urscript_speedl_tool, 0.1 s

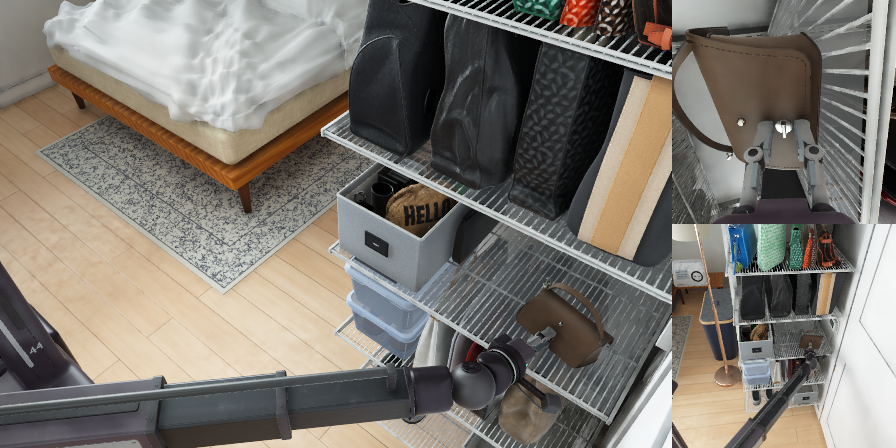R 339 861 577, 79 22 57, -20 98 -10, 19. Camera 902, -2 70 72, 100 4 0

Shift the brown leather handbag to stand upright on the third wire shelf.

speedl(in_tool([-0.004, 0.001, -0.041, 0.04, 0.01, -0.05]), a=5)
rq_move(186)
